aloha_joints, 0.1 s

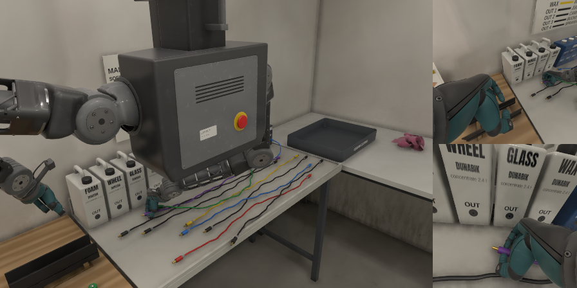R joints 8 24 -56 88 -18 -46 100, 441 -57 -5, 13 38 -92, 94 -33 -1, 6, tips 19 28 106, 19 55 107, 7 43 74, -10 40 66. L joints 1 111 -46 140 42 -12 79, 301 285 256, -20 -41 -89, -98 10 17, 10, tips 17 -29 106, 18 -65 108, 7 -44 74, -10 -40 66. Torso joints 546. Base. Camera -588 479 789, 68 -62 -39, -69 -73 -3
[0.013, 1.939, -0.800, 2.448, 0.725, -0.204, 1.373, 0.10, 0.017, -0.029, 0.106, 0.018, -0.065, 0.108, 0.007, -0.044, 0.074, -0.010, -0.040, 0.066, 0.136, 0.423, -0.982, 1.542, -0.322, -0.809, 1.739, 0.06, 0.019, 0.028, 0.106, 0.019, 0.055, 0.107, 0.007, 0.043, 0.074, -0.010, 0.040, 0.066, 0.546, 0.000, 0.000, 0.000]

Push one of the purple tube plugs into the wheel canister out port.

[0.015, 1.943, -0.802, 2.450, 0.725, -0.203, 1.374, 0.10, 0.017, -0.029, 0.106, 0.018, -0.065, 0.108, 0.007, -0.044, 0.074, -0.010, -0.040, 0.066, 0.130, 0.418, -0.984, 1.529, -0.341, -0.802, 1.749, 0.03, 0.018, 0.033, 0.105, 0.019, 0.052, 0.106, 0.007, 0.043, 0.074, -0.010, 0.040, 0.065, 0.545, 0.000, 0.000, 0.000]
